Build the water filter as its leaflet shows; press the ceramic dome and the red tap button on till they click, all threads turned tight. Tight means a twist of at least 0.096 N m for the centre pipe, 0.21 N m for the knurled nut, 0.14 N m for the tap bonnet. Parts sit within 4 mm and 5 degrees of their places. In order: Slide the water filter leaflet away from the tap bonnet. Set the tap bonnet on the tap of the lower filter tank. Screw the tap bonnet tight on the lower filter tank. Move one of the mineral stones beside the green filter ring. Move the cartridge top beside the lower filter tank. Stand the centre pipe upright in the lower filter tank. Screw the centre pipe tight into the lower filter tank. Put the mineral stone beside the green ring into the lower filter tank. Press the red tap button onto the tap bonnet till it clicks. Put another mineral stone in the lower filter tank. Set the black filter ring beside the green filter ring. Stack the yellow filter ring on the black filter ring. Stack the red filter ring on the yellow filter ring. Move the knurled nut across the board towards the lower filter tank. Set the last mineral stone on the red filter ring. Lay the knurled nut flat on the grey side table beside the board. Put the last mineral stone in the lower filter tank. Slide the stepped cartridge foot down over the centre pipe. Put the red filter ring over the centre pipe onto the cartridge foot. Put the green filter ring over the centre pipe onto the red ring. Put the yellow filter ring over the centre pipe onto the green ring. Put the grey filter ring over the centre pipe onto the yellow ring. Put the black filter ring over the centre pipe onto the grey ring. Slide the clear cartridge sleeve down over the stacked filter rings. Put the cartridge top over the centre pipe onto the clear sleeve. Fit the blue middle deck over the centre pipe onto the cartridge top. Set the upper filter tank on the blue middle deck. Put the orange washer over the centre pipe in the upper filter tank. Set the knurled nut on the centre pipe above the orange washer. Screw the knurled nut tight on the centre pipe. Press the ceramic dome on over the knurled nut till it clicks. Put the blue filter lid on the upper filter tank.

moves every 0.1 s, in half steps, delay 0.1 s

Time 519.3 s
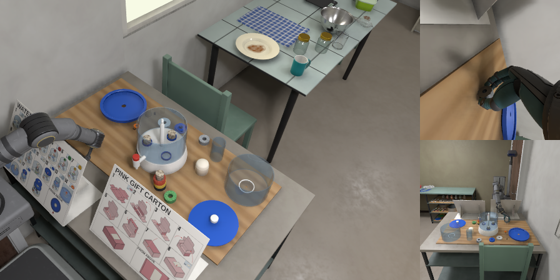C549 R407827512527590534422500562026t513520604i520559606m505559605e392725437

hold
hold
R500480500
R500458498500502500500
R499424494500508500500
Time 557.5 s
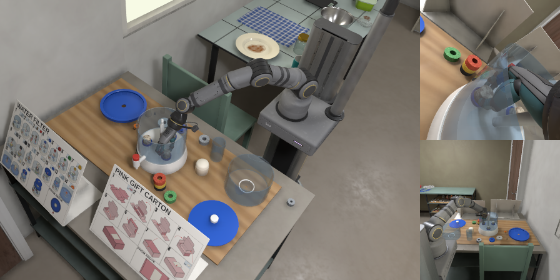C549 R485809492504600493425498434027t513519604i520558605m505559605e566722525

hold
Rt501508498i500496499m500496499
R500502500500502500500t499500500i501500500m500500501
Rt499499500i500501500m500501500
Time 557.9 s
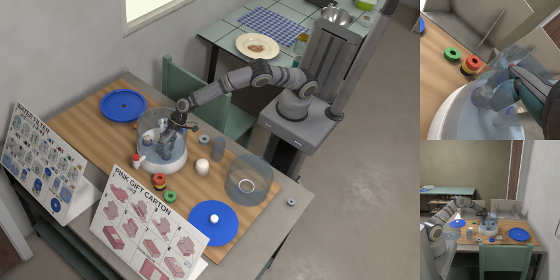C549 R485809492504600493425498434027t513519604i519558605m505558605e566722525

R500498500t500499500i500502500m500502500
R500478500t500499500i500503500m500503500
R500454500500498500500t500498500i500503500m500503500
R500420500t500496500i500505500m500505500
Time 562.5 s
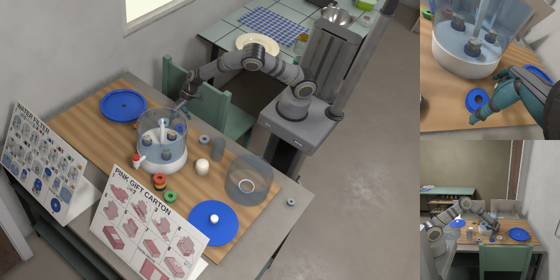C549 R496820547520596479409510461060t513490603i513589604m505536563e562720546

R500526500t500505501
R500534500498500500500t500504501i500496501
R500540500t500503500i500500501
R500544500
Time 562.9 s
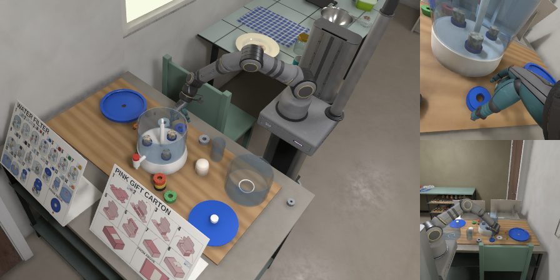C549 R496824547520596478409510461050t513495605i513581605m505536563e561722547

R500536500
hold
R500510500
hold
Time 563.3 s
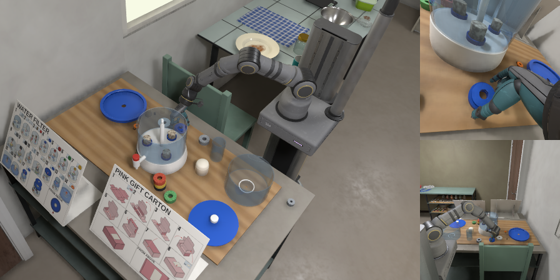C549 R496829547520595478409510460050t513497604i513582606m505536563e559726548

R500502500i500499499
hold
hold
Rt500506500i500495500
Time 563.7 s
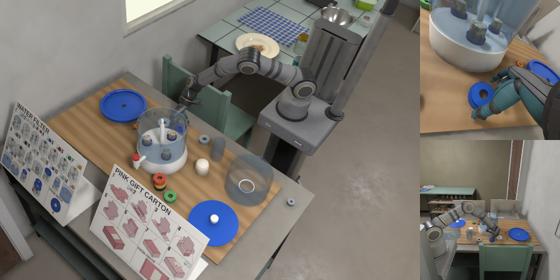C549 R496829547520595478409510460050t513497604i513582605m505536563e559727548

Ri500492500
Rt500505500
Rt500505500i500492501
Rt500505500i499492501
Ri499492501
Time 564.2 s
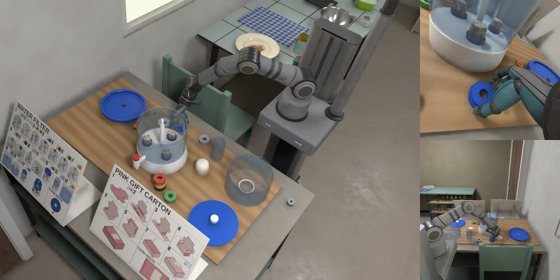C549 R496829548520596478409510461040t513503604i513576605m505536563e559727548

Rt500504500
hold
Rt500499500i500501500
Rt500503500i500496500m500500499
Rt500507500i500492500m500500497
Rt500508500
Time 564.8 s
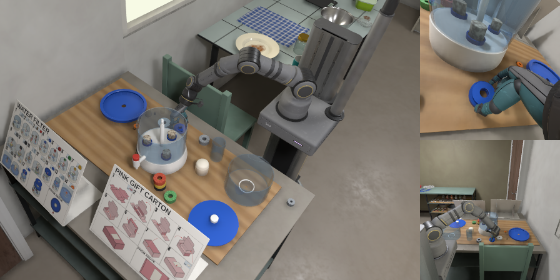C549 R496829548520596478409509461035t513507604i513572606m505536562e559726548

Ri500491500m501500497
Rt500507500m501500497
hold
Rm500500497
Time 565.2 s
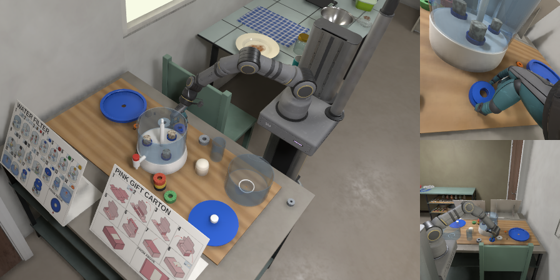C549 R496829548520596478409509461033t513508605i512571606m506536558e559726548

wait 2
R502482500i501491499m500500498
R500458498
R497422494500504500500
R497394490500506500500m500501498
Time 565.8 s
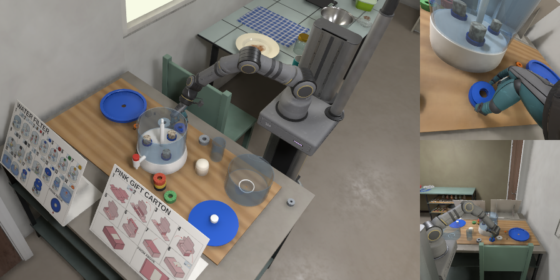C549 R496827548520595478409510461033t513508605i513570605m506536555e560725548

R494370487500510500500
R494356485500512500500
R494350483500514500500e559422469
R494348483500514500500
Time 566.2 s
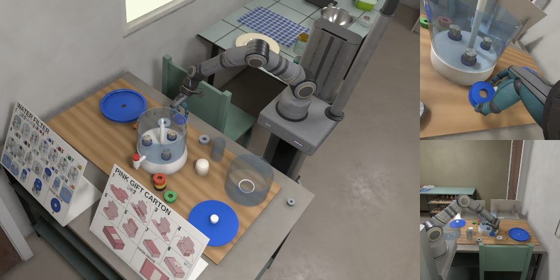C549 R495809546518596477407509465034t513508605i513570605m506537553e566713545

R491348479500518500500
R488354469500524500500
R480380446500542500500
R471410423500562498500
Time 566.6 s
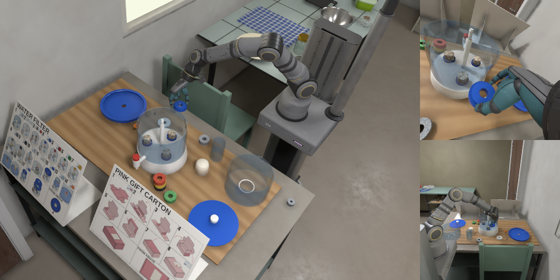C549 R494786543516596476404509474034t513508605i513570605m506537553e576703540

R462438404500580498500
R457452394500588500500
R455460391500592502500e530538376
R455462391500590502500e520564367
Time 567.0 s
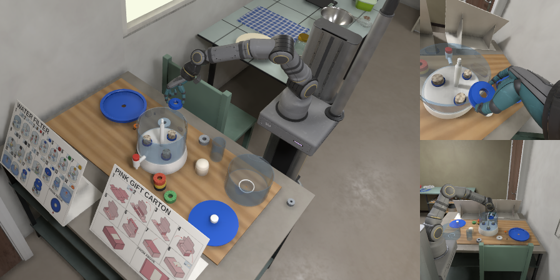C549 R489774530508596472401511510034t513508605i513570605m506537553e583699530

R460470398500584504500
R465484407500574504500
R476504430500556504500
R482518452498538502500
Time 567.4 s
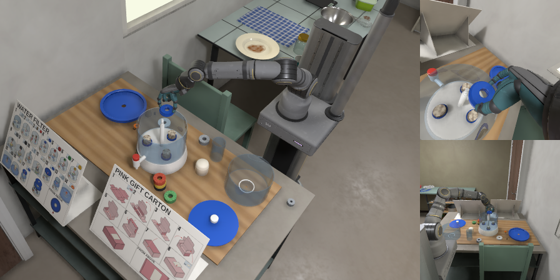C549 R482769515494596472415510552034t513508605i513570605m506537553e585710511

R491520473498522502500
hold
hold
hold
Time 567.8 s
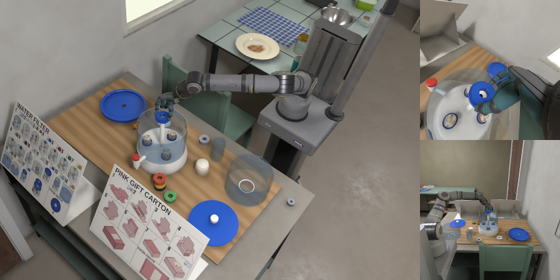C549 R479771508488596473425509566034t513508605i513570605m506537553e584717505

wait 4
R498500502
hold
hold
hold
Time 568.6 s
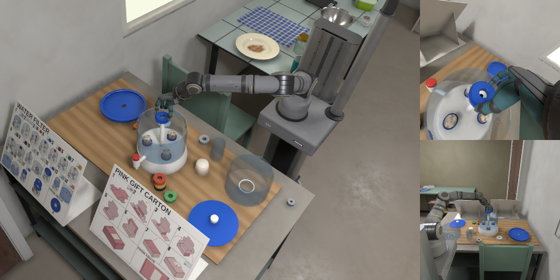C549 R479772509488595473425509566034t513508605i513570605m506537553e584717505

hold
R500514502498500498500
R498528504494500497500
R498542504492500497500
R498546504492500497500
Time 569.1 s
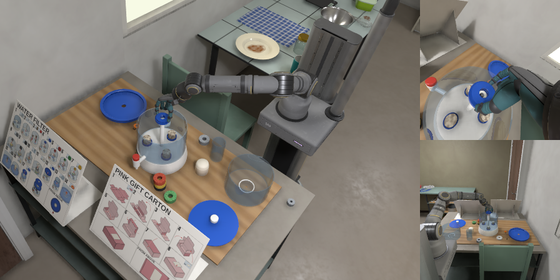C549 R479774509489595471426511566034t513508605i513570605m506537553e584718505

R500546500
R500544500
R500556500
R500570502
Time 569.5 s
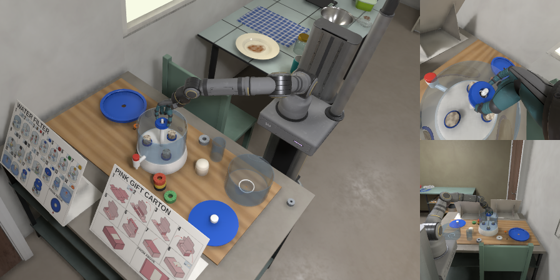C549 R479781509490594469426514565034t513508605i513570605m506537553e582719506

R500586500
R500594500
R500600500
R500600502e483548492
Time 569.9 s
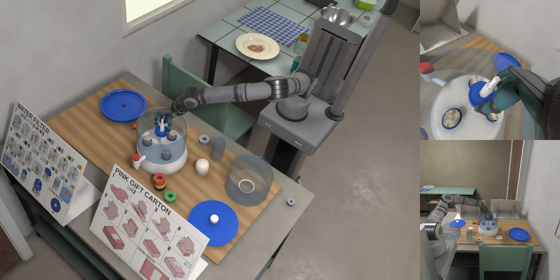C549 R479794509490594468426514565034t513508605i513570605m506537553e580723505

R500590502
R500578500
R500558500
R500540500
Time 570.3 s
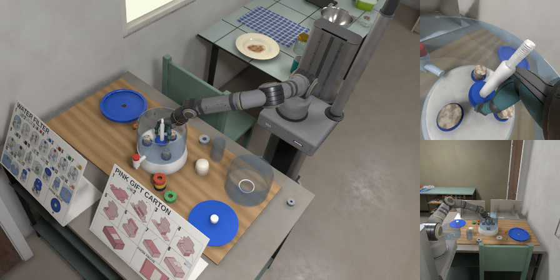C549 R479808509490594469426514565034t513508605i513570605m506537553e577730504

R500526500
R500520500t501508499i500493500
hold
hold
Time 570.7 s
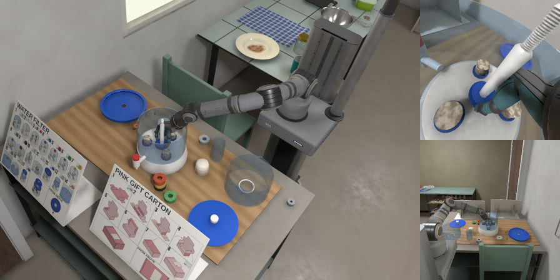C549 R479813509490594468426514565034t513508605i513570605m506537553e576733504

hold
hold
R500500500500502500500t500506500i501494500
R500500500500504500500t500502500i500498500
Rt500499500i500501500
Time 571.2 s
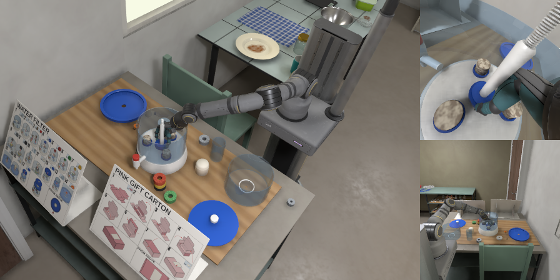C549 R479813509490594468426514565033t513508604i512571605m506537553e576733504

R500498500t500499500i500502500
R500480500500498500500t500498500i500502500
R500458500t500498500i500503500
R500426500t500495500i500505500m500500502
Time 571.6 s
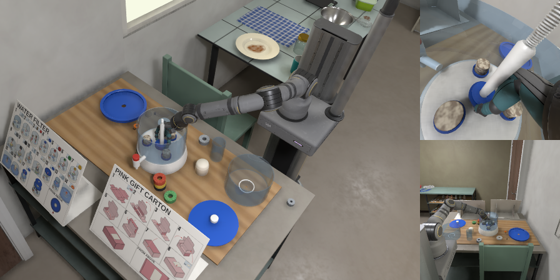C549 R479813509489594469427514567036t513506604i512573605m506537553e576734504

R500400500i500504500m500499505
R500380500t500497500m500500505
R500366500m500500505
R499360494500498500500m500500505
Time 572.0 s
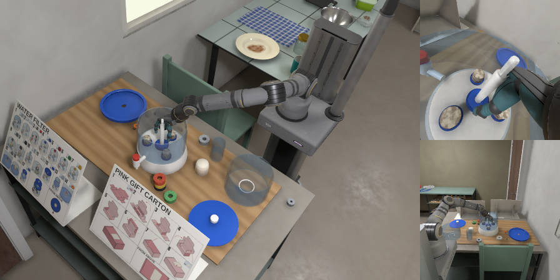C549 R479802509489594469426513566042t513502604i512577605m506537556e579727504

R500362482500494500500
R502384451502486502500e520470502
R503414419502476504500m500500501e517486494
R503458391505470505500
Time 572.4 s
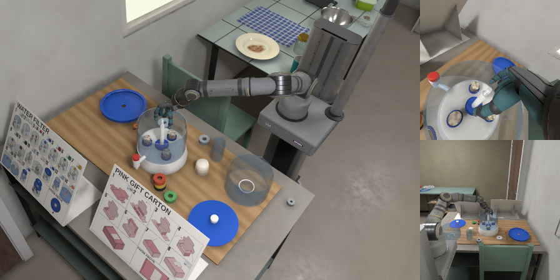C549 R479779506490594468424513564043t513501604i512577605m506537561e583718506

R505494373503464506500
R506520364503462508500
R506538364503462508500
R506562378501466508500
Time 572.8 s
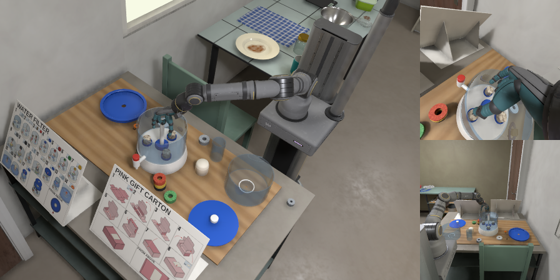C549 R480775489492595469414510550043t513501604i512577605m506537562e584720503

R504588399501472506500
R503612419498478504500
R502622435498482504500
R501620456498488502500
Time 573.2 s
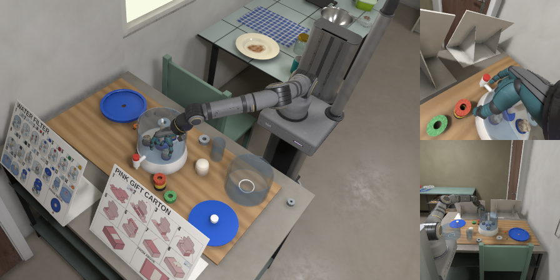C549 R480786471494595469407506535043t513501604i512577605m506537562e583728500

R501610476
R499588492
R500568498
R500540500
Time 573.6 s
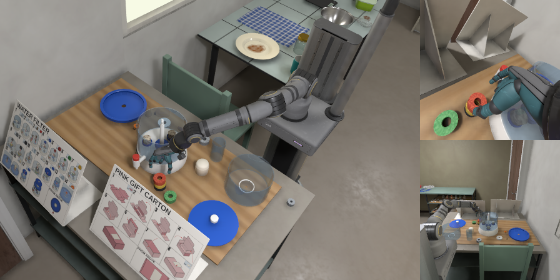C549 R480804465495595468405505530043t513501604i512577605m506537562e580738499

R500520500500500500500
hold
hold
R500500502
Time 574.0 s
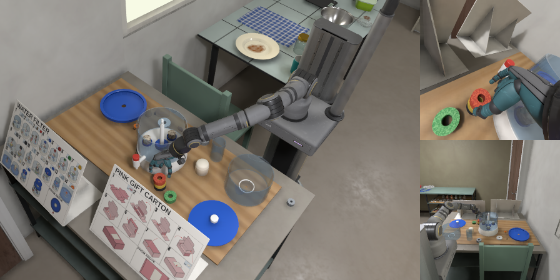C549 R480809465495595468405505530043t513501604i512577605m506537562e579741499

hold
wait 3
Re489484511
Re484474520
Re479470525
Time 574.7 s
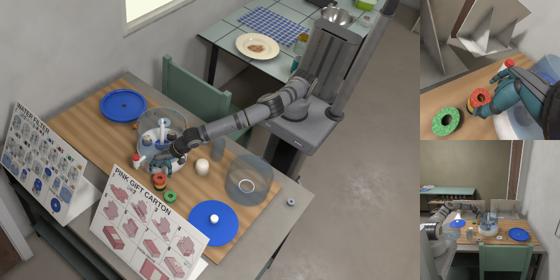C549 R480809465495595468405505530043t513501604i512577605m506537562e579740499

Re479474527
Re479478527
Re479480527
Re481484524
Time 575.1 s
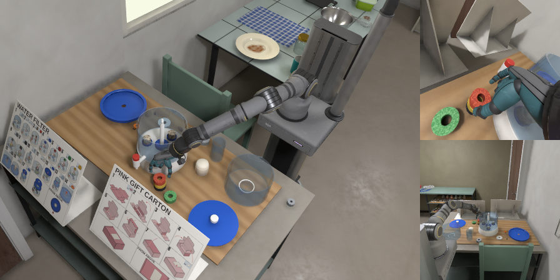C549 R480810465495595468405505530043t513501604i512577605m506537562e576736503

hold
hold
hold
hold
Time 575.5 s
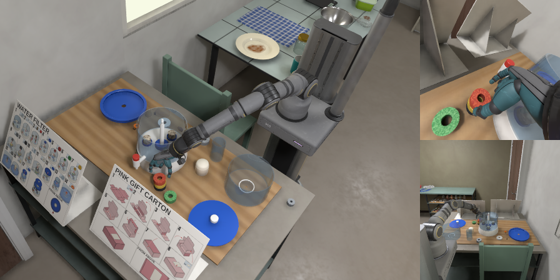C549 R480809465495595468405505530043t513501604i512577605m506537562e574734506

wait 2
Rt500499500i501502500m499500504
Rt500495500i503506500m499504519
Rt500491500i506510500m499521536
Rt500490499i506510499m500541536
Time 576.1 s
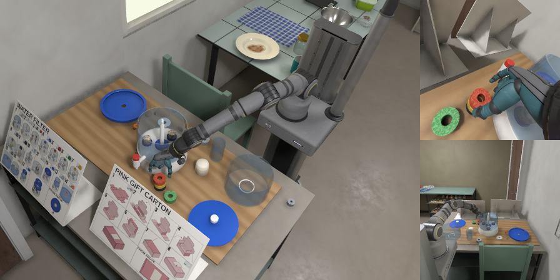C549 R480809465495595468405505530049t513498604i514581605m505537575e573734507

Rm500543524
Rm502532507
Ri501500500m501518501
hold
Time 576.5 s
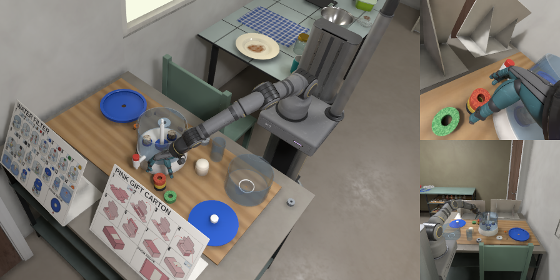C549 R480809465495595468405505530080t513490603i519590604m505583606e573734507

R500500500t500502501i500497501m500496500
R500508500t500508501i500492501m500489500
R500520500t500511501i500488501m500489500
R498530500t500505502i500498501m500501500
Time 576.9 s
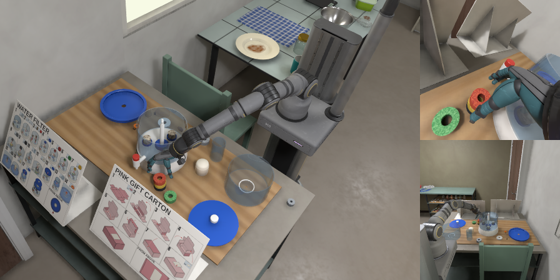C549 R480810465495595468405505530076t513493604i520583606m505580606e573734507

R498536500t500506502i500499501m500501500
R498538500t499500500i500498500m500498500
R500540500t500499499i500499499
R500530500i500500499
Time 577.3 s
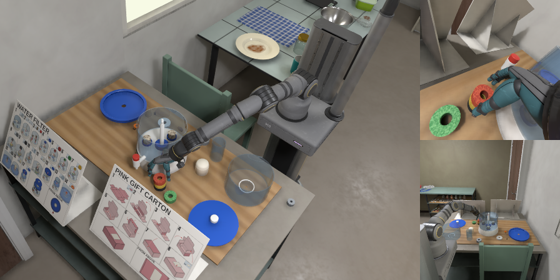C549 R480815465495595468405505530067t513500606i520580607m505580606e573738506

Rt500501499i500499499
Rt500503500i500497500
Rt500504500i500497500
Ri500499500m500497499
